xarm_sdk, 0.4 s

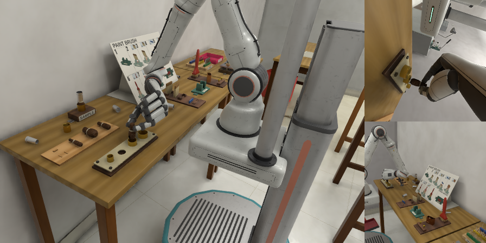R 362 248 93, 20 92 -34, -98 21 0, 2, tips 21 50 176, 23 81 178, 9 64 89, -14 61 80, -31 60 72. Base. Camera -88 844 535, 36 -79 -49, -89 -45 8
arm.set_servo_cartesian([362.0, 248.3, 93.3, 179.5, 69.8, -102.5])
arm.set_gripper_position(10)
arm.move_thumb(21.4, 49.9, 176.0)
arm.move_index(22.6, 81.4, 177.6)
arm.move_middle(9.3, 64.3, 89.2)
arm.move_ring(-14.3, 60.9, 79.7)
arm.move_little(-31.5, 59.8, 71.9)
base.move(0.0, 0.0, 0.0)

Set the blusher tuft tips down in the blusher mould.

arm.set_servo_cartesian([363.5, 248.4, 92.7, 179.5, 69.8, -102.5])
arm.set_gripper_position(0)
arm.move_thumb(22.4, 57.8, 173.9)
arm.move_index(23.5, 74.8, 175.5)
arm.move_middle(9.2, 63.8, 89.2)
arm.move_ring(-14.6, 60.5, 80.0)
arm.move_little(-30.7, 59.3, 72.2)
base.move(-0.1, 0.1, 0.0)
